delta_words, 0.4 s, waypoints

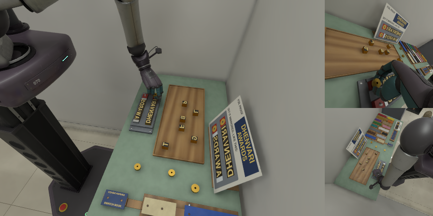R -27 559 609, 1 100 0, 61 -1 -79, 18, tips 14 28 124, 23 61 125, 5 60 125, -10 43 56, -22 42 51. Base. Camera 610, 1 73 68, 100 -1 0

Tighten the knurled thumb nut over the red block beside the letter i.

R right 1 up 1 away 2 cw 46 close 15t505519494i499490497m500494498r500500500l500500500 B500500500
